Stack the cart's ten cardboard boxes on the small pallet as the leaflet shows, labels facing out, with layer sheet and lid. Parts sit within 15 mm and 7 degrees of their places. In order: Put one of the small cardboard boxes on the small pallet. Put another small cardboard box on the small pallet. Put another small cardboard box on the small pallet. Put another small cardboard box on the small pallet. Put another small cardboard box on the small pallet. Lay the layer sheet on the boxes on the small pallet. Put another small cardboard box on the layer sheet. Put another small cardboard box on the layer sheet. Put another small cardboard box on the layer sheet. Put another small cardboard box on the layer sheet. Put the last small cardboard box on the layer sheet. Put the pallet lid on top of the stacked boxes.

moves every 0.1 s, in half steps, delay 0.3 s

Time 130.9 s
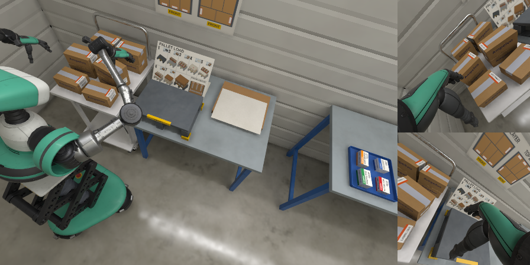C559 R415702469501600501549499587096t515488623i521606624m504606625r487607622l472604602e443693382 L296718492500600500450500413096t515512623i521394624m504394625r487393622l472396602e234725431

hold
Lt500501500i500498500
Lt500508497i500491496m500495498r500498499
Lt499515492i500484491m500490494r500492495l499495497
Lt502520487i500480486m500482488r500485490l499489492
Lt502516487i500484488m500482486r500483488l498483485
Lt502509491i500490490l499487488
Lm500493494r500492494
Lt497501498i500498497m500497498r500494495l499496495
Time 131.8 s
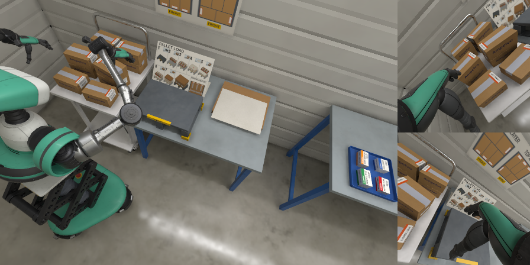C559 R415702469501600501549499587096t515488623i521606624m504606625r487607622l472604602e443693382 L296718492500600500450500413096t516530613i521377615m504379616r487382614l471388597e234725431

Lt498500500i500502501m500500501r500498499l500499498
R508498486t500506501i500494501m500494500r500494500l500496502 L505512503500498500500t499496504i500506505m500505504r500505504l502505505
R523498465t500511501i500489501m500488500r500488500l500491504 L514532513500496500500m500506505
R537496445500502500500t500511501i500488501m500488500r500488500 L523554520500494500500t500496504i500505504m500506504r500506505
R546496434t500512500i500488500m500488500r500488500 L531572525500492500500t500496503i500505503m500505504r500504503
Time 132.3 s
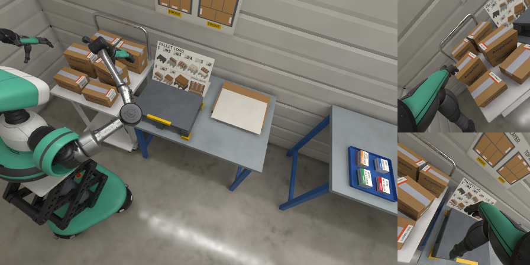C559 R415702469501600501549499587096t515488623i521605624m504606625r487606622l472604602e443693382 L297719492500600500451500413096t515536607i521372608m504370609r487370606l470379588e234725431

R550496427499502502500t500512500i500489500m500488500r500488500l501495503 L536584530500490500500t500496503
R554494420499502502500t500512500i500490500m500488500r500488500l501490503 L536590533501490498500t500497502
R557494415t500512500i500489500m500488500r500488500l500485502 L536586533503490499500t500499501i500499500
R559494412498502499500t500511500i500489500m500488500r500488500l500485501 L534580529503490499500t500496502i500502502m500502501
R560494410497504501500t500510500i500489500m500489500r500489500l500488500 L527564525503492499500t500499500i500500501m500500501
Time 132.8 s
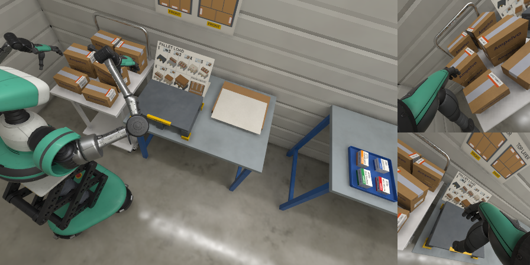C559 R426702453500600501551499586063t515507624i521585626m504586625r488586622l472593607e452695370 L304736499499600499457499410096t515529613i521380614m504379616r487378612l472385594e235727431

R559494412t500508500i500494500m500495500r500495500l500495500 L519548518501494498500t500496502i500502501m500501501
R559494412499502502500t500502500i500496500m500497500r500497500l500496500 L512528512t500501500i500499500m500499500
R560494413m500499500
R560494413500502500500t500504499i500496499m500497499 Lt500502499
R559494412498502499500t500502500i500499500m500499500
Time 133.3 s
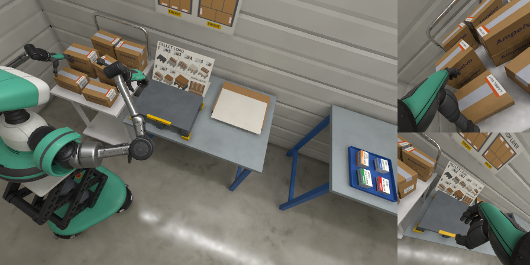C559 R442701429500600501553499585033t515523625i521571626m504571625r488571622l472574609e460698346 L311754505500600499463499407096t515525615i521381616m504380617r487378612l472385594e237729432

R559494412497504501500t500504500i500498500m500499500
R558496413t500500501i500502500m500501500 L500500500
R558496413500502500500t500499500
R557494415500502500500t500499500
R553494422
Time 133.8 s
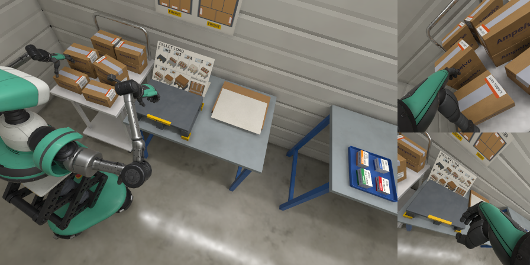C559 R458699406500600500555500584028t515525624i521568625m504569625r488570622l472572609e458698318 L311754506500600500463500407096t515527614i521379615m504379617r487378612l472385594e238730432

R543496435500502500500
R537498445
R533496452500502500500
R522498466
R511498485e498506496
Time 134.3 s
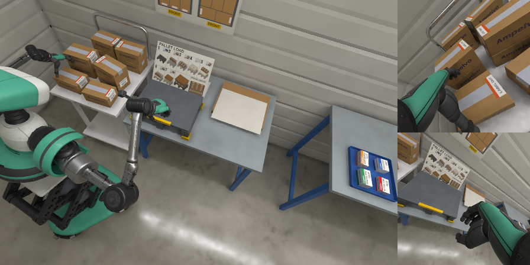C559 R471698386500600501556499583030t515524625i521570625m504570625r488570622l472572609e448696296 L311754506500600500463500407096t515527614i521379615m504379617r487378612l472385594e238730432

hold
L500500500
hold
R498500499 L498514499
L500536500
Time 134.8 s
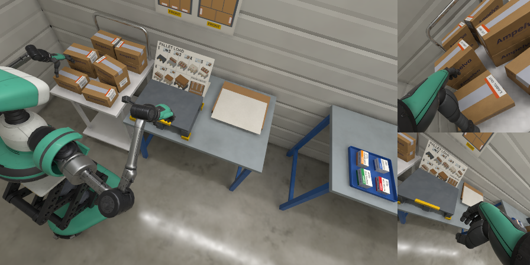C559 R475698380500600501556499583030t515524625i521570625m504570625r488570622l472572609e445696291 L311755506500600500463500407096t515527614i521379615m504379617r487378612l472385594e238730432

L500554500
L500562500i500502501m500502501l499500500
L500560500t500495503i500509505m500506504r500505504l500505504
L500550500i500508505m500506504
L500532500i500506504m500506504r500505504l500506504
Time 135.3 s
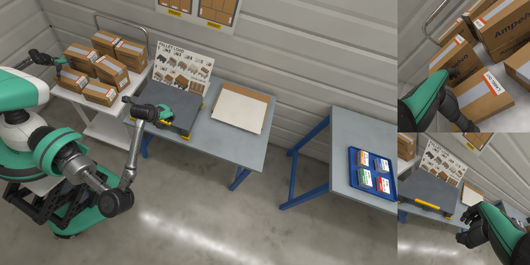C559 R475698380500600500556500583030t515524625i521570625m504570625r488570622l472572609e445696291 L311763506500600500463500407096t515527614i521379615m504379617r487378612l472385594e238732431

Lt500498501i500501500m500506503r500506503l499507504
Lt500498501m500506503r500506503l499506504
L499502497499500502500t500497502m500501500r500506503l499505503
Lt500497502r500504503l500505502
Lt500499501m500501500r500500501l500502501
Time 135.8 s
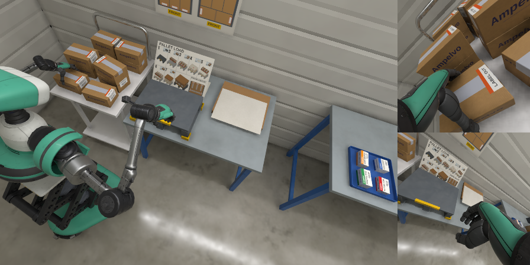C559 R475698380500600500557500582030t515524625i521570625m504570625r488570622l472572609e445696291 L311772506500600500463500407096t515521618i521384619m504387622r488386618l473398604e238736428

Lt500491502i500505502m500506501r500503501l500494497
Lt500481504i500511504m500509502r500507502
Lt500475505i500515505m500511503r500508502l499496498
Lm500512503
hold
Lm500511502
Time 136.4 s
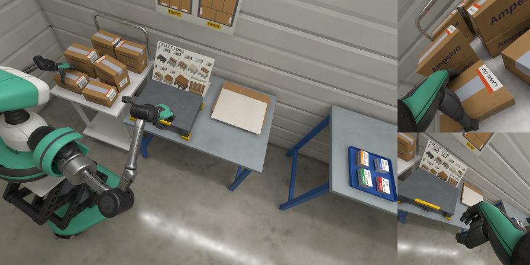C559 R475698380500600501556500583030t515524625i521570625m504570625r488570622l472572609e445696291 L311772506500600500463500407096t515516620i521386619m504388622r487388619l472395602e238736428

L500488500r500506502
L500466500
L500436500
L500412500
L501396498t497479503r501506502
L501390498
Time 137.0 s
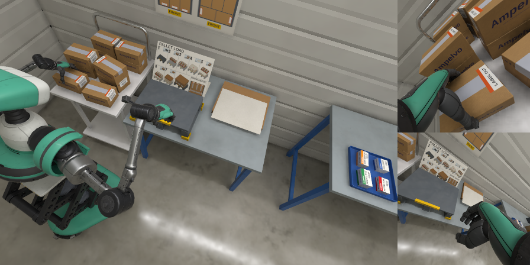C559 R475698380500600500557500583030t515524625i521570625m504570625r488570622l472572609e445696291 L311768506500600500463500407096t517515621i521388620m504389623r487389619l472395602e238735429

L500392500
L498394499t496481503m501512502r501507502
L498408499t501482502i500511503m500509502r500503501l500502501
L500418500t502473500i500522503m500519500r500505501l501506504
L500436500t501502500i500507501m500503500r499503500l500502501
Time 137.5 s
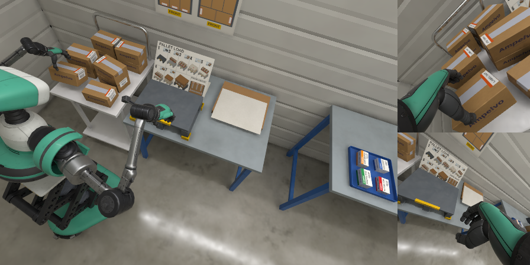C559 R475698380500600501557500583030t515524625i521570625m504570625r488570622l472572609e445696291 L311741506500600500463500407086t514499624i521398623m504397624r488394621l472395602e239727436

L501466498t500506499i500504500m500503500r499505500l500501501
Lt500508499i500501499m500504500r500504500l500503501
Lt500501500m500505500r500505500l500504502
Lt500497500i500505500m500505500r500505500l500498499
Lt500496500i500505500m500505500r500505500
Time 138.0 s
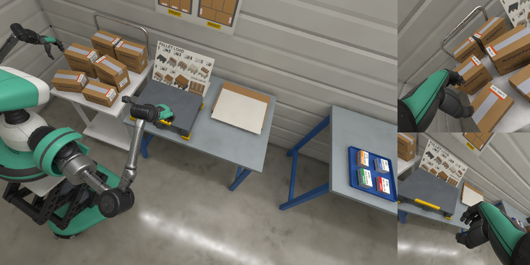C559 R475698380500600500557500583030t515524625i521570625m504570625r488570622l472572609e445696291 L311725505499600500463500407064t515490625i521412626m504408625r487400622l472399604e243721442

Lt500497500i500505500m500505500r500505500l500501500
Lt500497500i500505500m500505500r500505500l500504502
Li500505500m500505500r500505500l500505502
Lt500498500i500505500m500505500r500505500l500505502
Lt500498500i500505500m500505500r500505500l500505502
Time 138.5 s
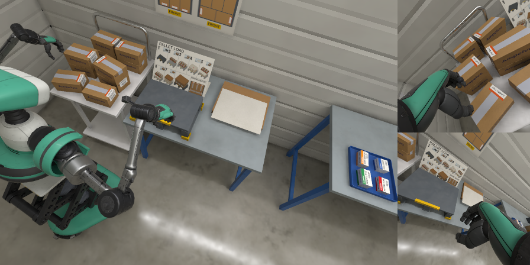C559 R475698380500600500557500583030t515524624i521570625m504570625r488570622l472572609e445696291 L311725506500600500463500407052t515486624i521420625m504418625r488408622l473402606e243721442

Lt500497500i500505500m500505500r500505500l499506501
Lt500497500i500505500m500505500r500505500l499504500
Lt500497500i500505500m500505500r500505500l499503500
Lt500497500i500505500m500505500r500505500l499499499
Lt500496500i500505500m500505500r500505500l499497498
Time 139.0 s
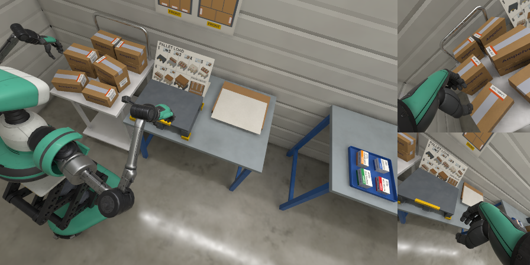C559 R475698380500600500557500583030t515524625i521570625m504570625r488570622l472572609e445696291 L311725506500600500463500407041t515483624i521428625m504426625r488416622l473413610e243721442

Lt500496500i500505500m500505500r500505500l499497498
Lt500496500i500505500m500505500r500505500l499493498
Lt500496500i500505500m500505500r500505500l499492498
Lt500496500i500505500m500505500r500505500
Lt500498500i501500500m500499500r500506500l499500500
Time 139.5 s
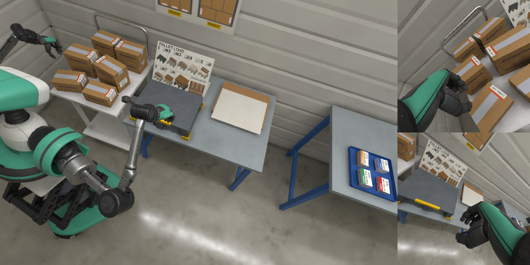C559 R475698380500600500557500583030t515524625i521570625m504570625r488570622l472572609e445696291 L311725506500600500463500407027t515477625i521436625m504434625r488424622l473418611e243721442

L498514499500494500500t500505500i500487500m500489500r500499500l500512500
L498538496500488500500t500511500i500481500m500485500r500491500l500506500
L496564495500480500500t500516500i500480500m500482500r500487500l500497499
L494584494500474500500t500517500i500482500m500482500r500485500l500491499
L492590493500472500500t500518500i500483500m500482500r500483500l501489498
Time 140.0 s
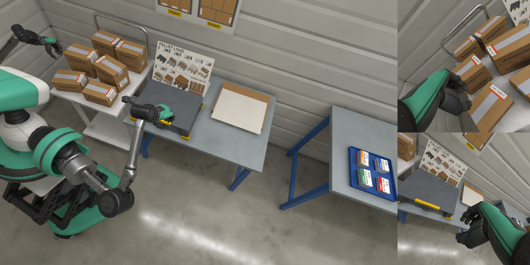C559 R475698380500600501557500583030t515524625i521570625m504570625r488570622l472572609e445696291 L311727505500600500466500406030t515477625i521432626m504431626r488429622l473420610e242721442

L492586493500474500500t500518500i500484500m500483500r500482500l500489496
L493570496500478500500t500517498i500483498m500483499r500483499l500488495
L495552497500484500500t500516495i500484495m500483496r500483496l499484491
L498530499500490500500t500517493i500484492m500485494r500487495l499481488
Lt502517491i500486492m500484491r500488493
